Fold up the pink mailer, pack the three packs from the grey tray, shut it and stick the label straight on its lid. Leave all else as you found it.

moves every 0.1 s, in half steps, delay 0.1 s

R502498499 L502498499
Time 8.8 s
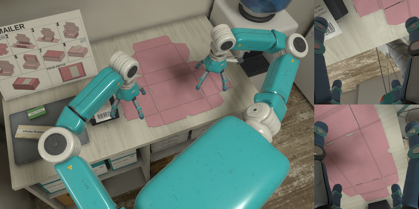C557 R559713418499600500427500432126t500427623i572500623m500572623r428500623e627683429 L480711384500600499574501568126t500573623i573500623m500427623r427500623e441672326

R501498497
R496498495497498503500
R489500487491498505500
R482502481485496510500
R474502476478494515500
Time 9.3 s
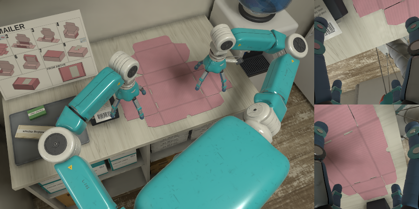C557 R557713417496600496428494431126t500427623i572500623m500572623r428500623e627684429 L480711384500600499574501568126t500573623i573500623m500427623r427500623e441672326

R465500468473494519500e497512503
R458494462468494523500e499510503
R453488460462496529500e503520501
R446482458457498533500e501524502
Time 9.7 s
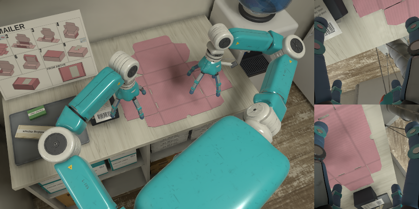C557 R548713409482595473434469432126t500427623i572500623m500572623r428500623e626687430 L480711384500600499573501568126t500573623i573500623m500427623r427500623e441672326

R440470460452500537500e495528504
R434458465450504542500e499532503 L499496498
R431446477447510546500e498532501
R431434494443518547500e504534499
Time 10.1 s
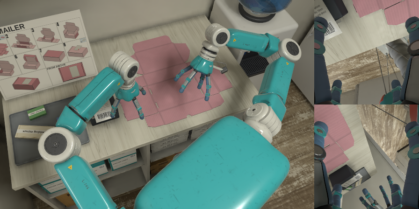C557 R534706400457570443448429452126t500427623i572500623m500572623r428500623e625694430 L480711384500600499574501568126t500573623i573500623m500427623r427500623e441672326

R432424513440526550500e503540497
R436420539439532548500e503546497
R442420567440540546500e502544495
R448428588441548543500e502546493
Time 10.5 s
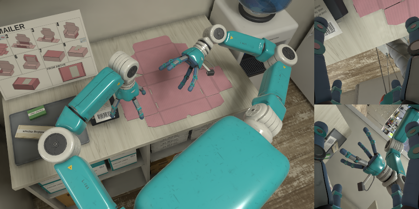C557 R519688406427520434475403499126t500427623i572500623m500572623r428500623e625702430 L480711384500600499574501568126t500573623i573500623m500427623r427500623e441672326

R458436603445552540500e502542493
R467448606449552534500e500538494
R475462599455552528500e498532494
R479472587458550520500e492530496
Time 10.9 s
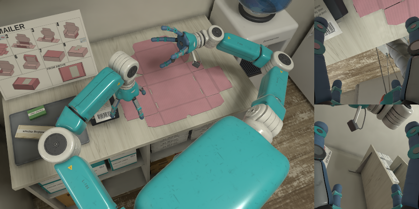C557 R509674429409476467509410542126t500427623i572500623m500572623r428500623e625710429 L480711384500600499574501568126t500573623i573500623m500427623r427500623e441672326

R481486575462546512500e487530499
R482502566465544504500
R485522561466542496500
R488538554465538487500e485522499
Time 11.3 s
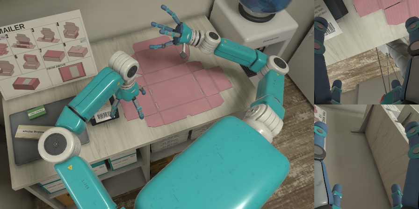C557 R505673446406466508532425558126t500427623i572500623m500572623r428500623e622715429 L480711384500600499573501568126t500573623i573500623m500427623r427500623e441672326

R491550544467534480500e485524499
R494564534469530473500e485522499
R496570523472526470500e487520499
R500572511473520467500e487518499
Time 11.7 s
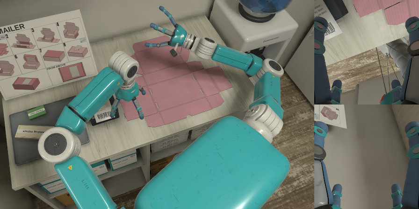C557 R503686457408487537536435567126t500427623i572500623m500572623r428500623e619720428 L480711384500600499574501568126t500573623i573500623m500427623r427500623e441672326

R503574501475514467500e489516498
R505574492477510466500e489514498
R507570485480508465500e489512500
R509562479484504468500e489510500
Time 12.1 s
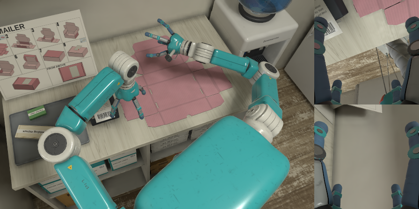C557 R503704457413517546527440575126t500427623i572500623m500572623r428500623e616723428 L480711384500600499573501568126t500573623i573500623m500427623r427500623e441672326

R511554477484500470500e491510499
R511548479486498473500e491508499
R511538479490498478500e491506499
R510530481493498481500e494506500
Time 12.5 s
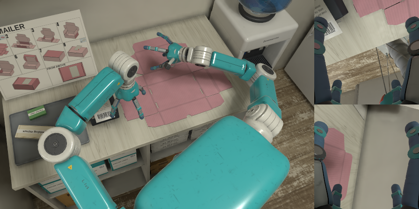C557 R505717452419540543514443581126t500427623i572500623m500572623r428500623e615725428 L480711384500600499574501568126t500573623i573500623m500427623r427500623e441672326

R507522485494498485500e496504500
R505514490495498491500e496502500
R504504494
R503500497499500498500
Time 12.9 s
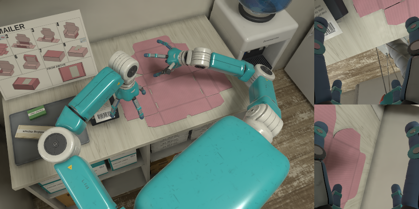C557 R507722449423549540508446584126t500427623i572500623m500572623r428500623e614726427 L480711384500600499574501568126t500573623i573500623m500427623r427500623e441672326

hold
hold
hold
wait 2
R502494499
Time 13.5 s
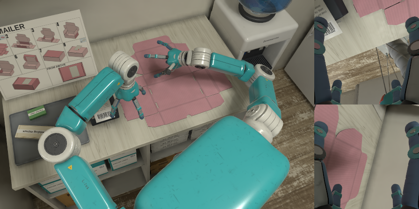C557 R507722449423550540508446584126t500427623i572500623m500572623r428500623e614726428 L480711384500600499574501568126t500573623i573500623m500427623r427500623e441672326

hold
R501496497
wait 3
L504498499
L508500499501498497500
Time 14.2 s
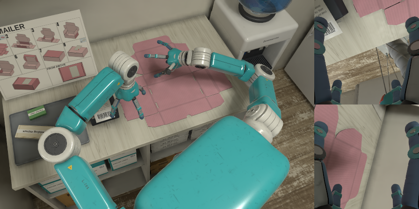C557 R507722449423550540508446584126t500427623i572500623m500572623r428500623e614726428 L480711384500600499573501568126t500573623i573500623m500427623r427500623e441672326

L513502501503496490500
L521504505503494486500e494506496
L530504506504492482500e497502499
L539504507504490475500e495506498
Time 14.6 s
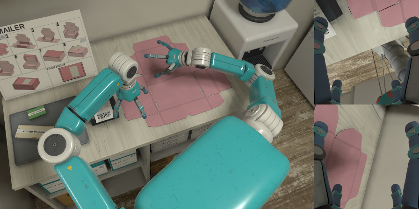C557 R507722449423550540508446584126t500427623i572500623m500572623r428500623e614726428 L484712385508600501571494570126t500573623i573500623m500427623r427500623e440673326

L543506507504486471500e492510496
L548502510504482466500e493512498
L556498513502480461500e492512496
L561492514500476455500e489514493
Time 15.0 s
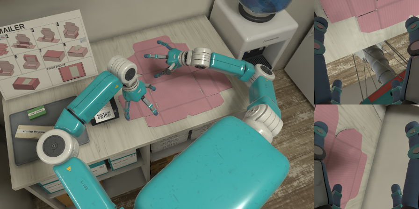C557 R507722449423550540508446584126t500427623i572500623m500572623r428500623e614726428 L495713387530595506559477578126t500573623i573500623m500427623r427500623e439675325

L561486515498472449500e486520492
L562478517495468446500e490520495
L560470522492464443500e489520493
R502496499 L555462526489460438500e486520490
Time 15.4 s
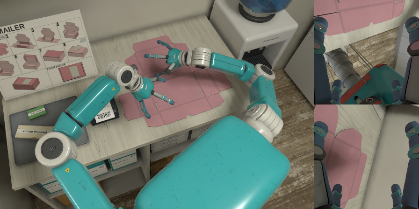C557 R507722449423550540508446584126t500427623i572500623m500572623r428500623e614726428 L509710392561578514527462588126t500573623i573500623m500427623r427500623e436679324

L545452530486458435500e488520490
L535448536481456432500e486524490
L521446544476452430500e489526493
L501444549473450427500e485528489
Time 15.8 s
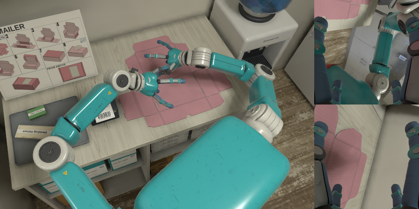C557 R507722449423550540508446584126t500427623i572500623m500572623r428500623e614726428 L518699400584544532479472594126t500573623i573500623m500427623r427500623e434683322

L484446553470448426500e488526492
L468458557466448425500
L452464559464448426500
L438472556460448423500
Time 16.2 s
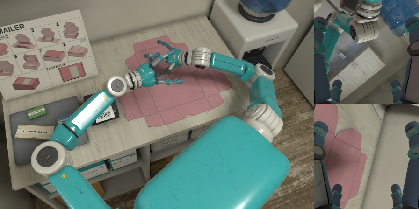C557 R507722449423550540508446584126t500427623i572500623m500572623r428500623e614726428 L513688413580508559440519578126t500573623i573500623m500427623r427500623e431689320

L434472546458450417500
L432472534457452414500
L428478525458456411500
L425490517458458411500e492518490
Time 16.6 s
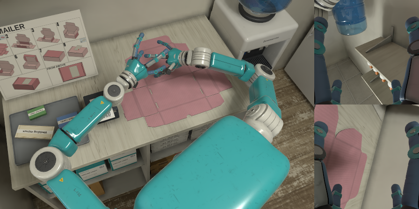C557 R507722449423550540508446584126t500427623i572500623m500572623r428500623e614726428 L497682423551490586448576540126t500573623i573500623m500427623r427500623e429693317

L427508510459460413500e492514490
L428520501463460418500e492512490
L433532493465460423500e495514493
L437542485466460427500e495516491
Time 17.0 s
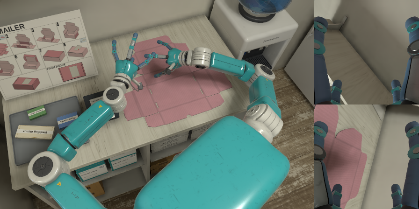C557 R507722449423550540508446584126t500427623i572500623m500572623r428500623e614726428 L480686425516496599501600504126t500573623i573500623m500427623r427500623e428696315

L443548479468460433500e495510493
L450550474469462441500e495510493
L458550469472464449500e495510493
L465548464476466453500e495510491
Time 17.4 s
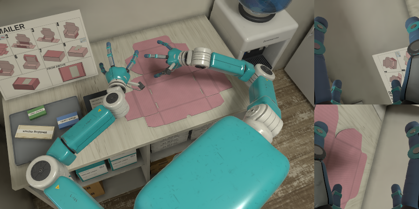C557 R507722449423550540508446584126t500427623i572500623m500572623r428500623e614726428 L468698420489519598549586489126t500573623i573500623m500427623r427500623e426699314

L471544464478468459500e499508496
L476540464481470467500e499506496
L481534467483474472500e499504498
L486526469485478478500e499506498
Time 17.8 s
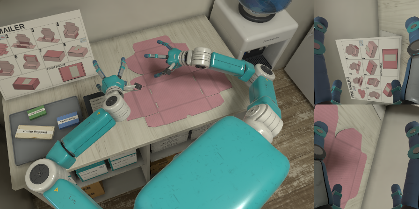C557 R507722449423550540508446584126t500427623i572500623m500572623r428500623e614726428 L461708412475538589574567492126t500573623i573500623m500427623r427500623e426700312

L490522474487482483500e499506498
L492516479491486488500e499502498
L494510485495492491500
L498504490496496495500
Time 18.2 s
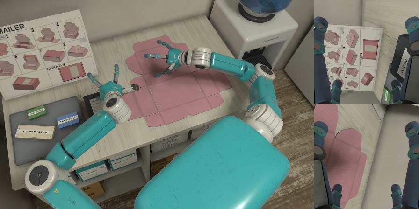C557 R507722449423550540508446584126t500427623i572500623m500572623r428500623e614726428 L459713407470549582582557497126t500573623i573500623m500427623r427500623e425701312

hold
L502496499
hold
hold
hold
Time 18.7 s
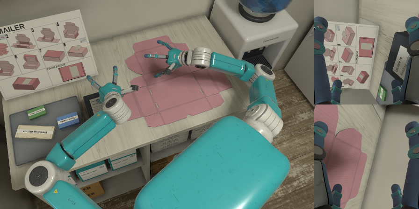C557 R507722449423550540508446584126t500427623i572500623m500572623r428500623e614726428 L458714406470550581583555497126t500573623i573500623m500427623r427500623e425701312

hold
L502494499
hold
L501496497
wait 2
Rt500502500i499500500m500499500r501500500 Lt500498500i498500500m500502500r502500500
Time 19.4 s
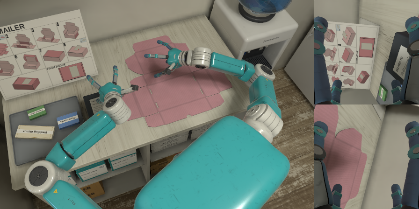C557 R507722449423550540508446584126t500428623i572500623m500572623r428500623e614726428 L458713406470550581583555497126t500572623i572500623m500428623r428500623e425701312

Rt500510500i490500500m500490500r510500500 Lt500490500i490500500m500510500r510500500
Rt500512500i488500500m500488500r512500500 Lt500488500i488500500m500512500r512500500
Rt500511500i489500500m500489500r511500500 Lt500489500i489500500m500511500r511500500
Rt500507499i490500499m500490499r510500499 Lt500493500i489500500m500511500r511500500
Rt500506500i496500500m500496500r504500500 Lt500494500i489500500m500511500r511500500
